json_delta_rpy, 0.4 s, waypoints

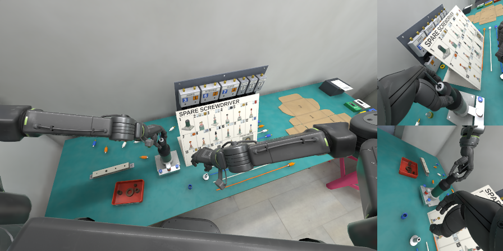R 343 -26 166, 0 0 -100, 50 87 0, 31, tips 13 18 105, 20 61 105, 5 61 105, -8 34 56, -18 33 50. L 426 146 189, -12 -18 -98, -94 35 5, 28, tips 20 -18 104, 18 -60 105, 3 -57 104, -8 -35 47, -18 -35 42. Base. Head 4 52. Camera 129 8 700, 61 5 -79, 8 -100 0

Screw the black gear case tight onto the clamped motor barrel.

{"right": {"position": {"x": -0.3, "y": -0.6, "z": 0.1}, "rotation": {"roll": -0.1, "pitch": -0.1, "yaw": 0.2}, "thumb": {"thumb_x": 0.1, "thumb_y": -0.1, "thumb_z": 0.0}, "index": {"index_x": 0.0, "index_y": 0.1, "index_z": 0.0}, "middle": {"middle_x": 0.0, "middle_y": 0.3, "middle_z": -0.1}, "ring": {"ring_x": -0.1, "ring_y": -0.4, "ring_z": 0.1}, "little": {"little_x": 0.7, "little_y": 0.0, "little_z": -0.7}}, "left": {"position": {"x": -0.2, "y": -2.2, "z": 0.1}, "rotation": {"roll": -0.4, "pitch": 0.1, "yaw": -13.9}, "grip": 0.16, "thumb": {"thumb_x": -10.5, "thumb_y": -40.9, "thumb_z": -21.0}, "index": {"index_x": -0.4, "index_y": 22.9, "index_z": -7.4}, "middle": {"middle_x": 1.9, "middle_y": 17.1, "middle_z": -7.7}, "ring": {"ring_x": -0.5, "ring_y": -0.6, "ring_z": 0.0}, "little": {"little_x": 0.5, "little_y": 0.8, "little_z": 0.5}}, "base": {"forward": 0.0, "left": 0.1, "turn_left": 0.0}, "head": {"pan": 0.1, "tilt": 0.0}}
